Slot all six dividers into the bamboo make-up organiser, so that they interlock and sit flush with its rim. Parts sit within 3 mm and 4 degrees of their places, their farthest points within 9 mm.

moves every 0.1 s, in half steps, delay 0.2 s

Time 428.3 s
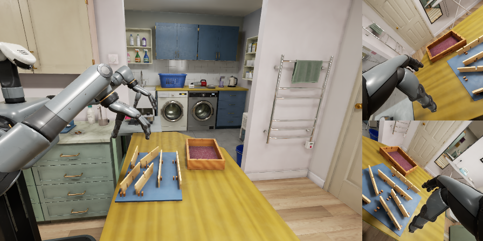C517 R454563409499600500598501519096t517487622i529606624m506607625r482607621e401554329 L447561511501600500402500482096t517513622i529394623m506393625r482393621e358555556

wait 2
Lr501511502
Lr504542495
Lr505563468
Lr504551450
Lr501523457
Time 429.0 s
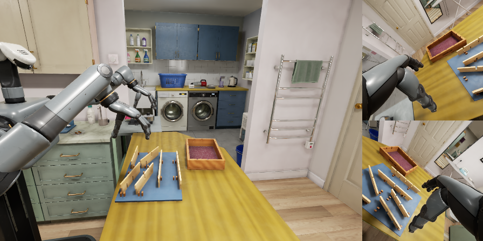C517 R454563409499600500598501519096t517487622i529606624m506607625r482607621e401554329 L447561511500600500402500482096t517513622i529394623m506393625r485423620e358555556

hold
Lr500501493
Lr500499495
R500496500 L500496500
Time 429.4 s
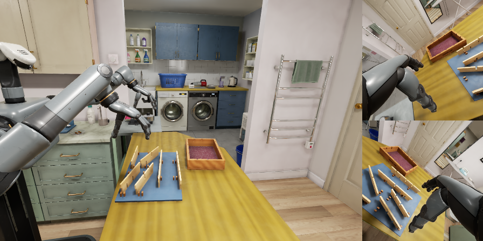C517 R454563409499600500598501519096t517487622i529606624m506607625r482607621e401554329 L447561511501600500402500482096t517513622i529394623m506393625r487461571e358555556

R500488500e500490500 L500488500e502490499
R500478500e500478500 L500478500e500478500
R498468501e499466498 L500468500e498466501
R498460501e500458500 L497460499e498458501
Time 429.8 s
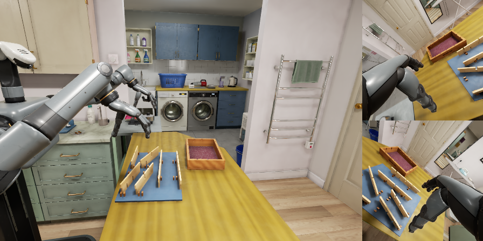C517 R454561409499600500598501519096t517487622i529606624m506607625r482607621e401552329 L447558511500600500402500482096t517513622i529394623m506393625r487459567e358553556

R500450500e500454500 L497450499e502454499
R499446498e503454503 L500446500e504454499
R499448498e501454502 L500448500e504454499
R500462500e500462500 L500462500e500462500
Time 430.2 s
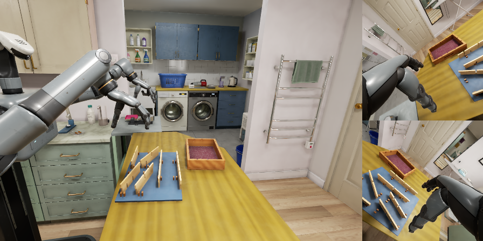C517 R454550409499600500598501519096t517487622i529606624m506607625r482607621e401542329 L447548511501600500402500482096t517513622i529394623m506393625r487459567e359543556

R500466500e500464500 L500466500e500464500
R500460500e500460500 L500460500e500460500
R500456500e500456500 L500456500e500456500
R498456501e500456500 L500456500e500456500
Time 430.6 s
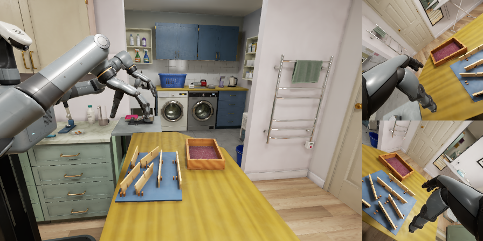C517 R454543408499600500598501519096t517487622i529606624m506607625r482607621e401536329 L447540510500600500402500482096t517513622i529394623m506393625r487459567e359537556

R498456501e500456500 L500456500e500456500
R500458500e500456500 L500456500e500458500
R500458500e500456500 L500458500e500458500
R500458500e500456500 L500458500e498456501
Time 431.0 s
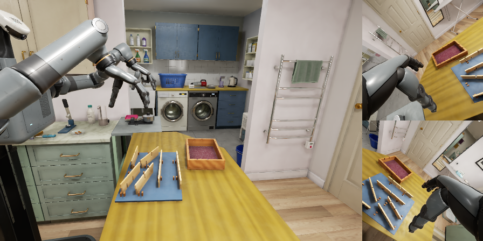C517 R454532409499600500598501519096t517487622i529606624m506607625r482607621e402524329 L447529511500600500402500482096t517513622i529394623m506393625r487459567e359525556

R500456500e500456500 L498456501e498456501
R500456500e500456500 L498456501e500456500
R500454500e500456500 L500456500e500456500
R500458500e500460500 L499458498e500458500
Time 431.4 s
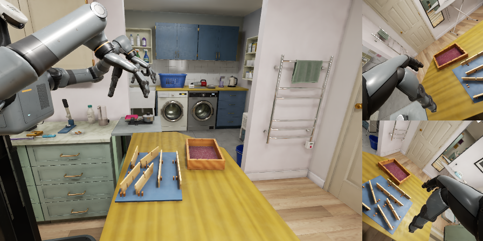C517 R454524409499600500598501519096t517487622i529606624m506607625r482607621e402517329 L447521511500600500402500482096t517513622i529394623m506393625r487459567e359518556

R500464500e500464500 L500464500e500464500
R500466500e499466498 L500468500e500466500
R500468500e497464497 L500468500e497464503
R498476501e496468495 L500474500e494466502
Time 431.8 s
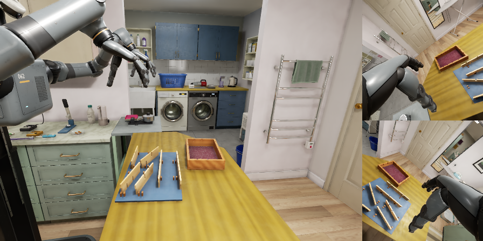C517 R454515409499600500598501519096t517487622i529606624m506607625r482607621e402508329 L447513511500600500402500482096t517513622i529394623m506393625r487459567e359509556

R497488499e497482497 L500486500e497482503
hold
hold
L500500500
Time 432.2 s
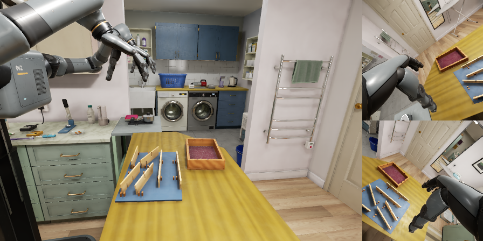C517 R453511408499600500598501519096t517487622i529606623m506607625r482607621e401501329 L447508511501600500402501482096t517513622i529394623m506393625r487459567e358503556

hold
hold
B500500502
R500498500 B500500510
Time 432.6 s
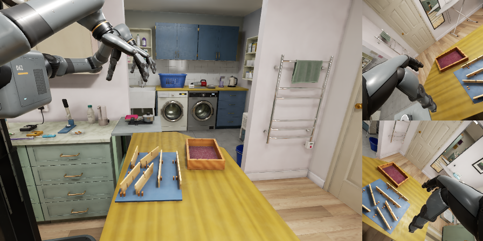C517 R454511409499600500598501519096t517487622i529606624m506607625r482607621e401502329 L447508511500600500402500482096t517513622i529394623m506393625r487459567e358503556

B499500522
B499500536
R498498507 L498500505 B499500548
B499500558
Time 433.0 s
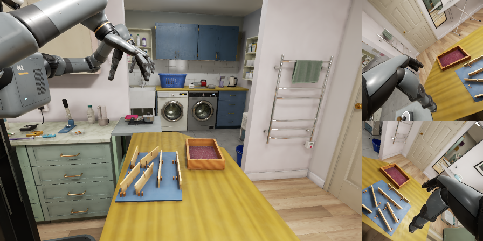C517 R455511415499600500597501524096t517487622i529606624m506607625r482607621e406502334 L443508517500600500403500477096t517513622i529394623m506393625r487459567e351503558

L496500506 B499500565
B498500571
B498500575
R497498499 L497498499 B498500577
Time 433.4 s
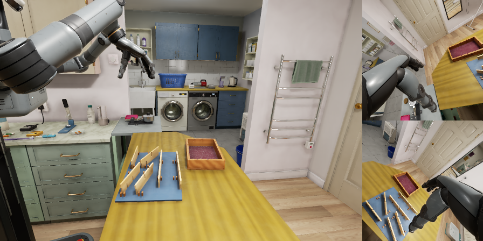C517 R455511439499600500592501539096t517487622i529606624m506607625r482607621e418502346 L426508537500600500408500462096t517513622i529394623m506393625r487459567e333503561

B498500579
B498500578
B499500574
B499500568
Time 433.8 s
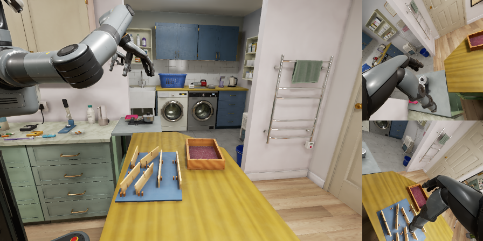C517 R449511469499600500580501559096t517487622i529606623m506607625r482607621e434501371 L398508558500600500419500441096t517513622i529394623m506393625r487459567e302503561

B498500561
B498500551
L501498497 B499500541
L503498497 B500500530
